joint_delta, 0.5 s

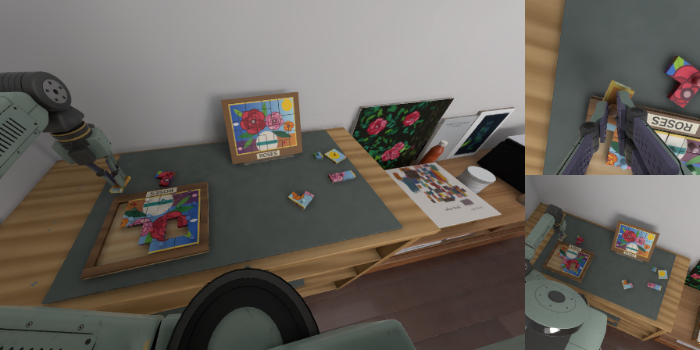R joints -84 107 82 88 73 98 -20, 654 334 85, 1 0 -100, 23 -97 0, 9. Torso joints 606. Base. Camera 234 -16 465, 67 -14 -73, -20 -98 0

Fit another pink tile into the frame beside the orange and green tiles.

R387492476623484492381491 B500500500
